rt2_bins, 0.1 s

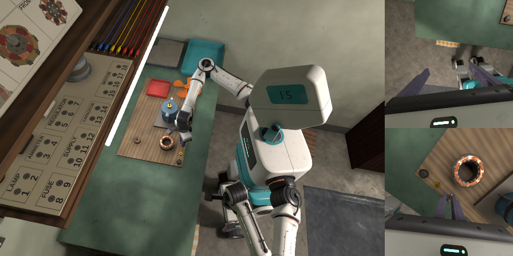R 405 -203 890, -1 -1 -100, 32 -95 0, 15. L 272 240 1080, 0 0 -100, 0 -100 0, 128. Base. Camera 484 462 2103, -10 -53 -84, -99 9 6

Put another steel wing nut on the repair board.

0 128 129 124 128 128 128 255 128 128 128 128 128 128 0 128 128 128
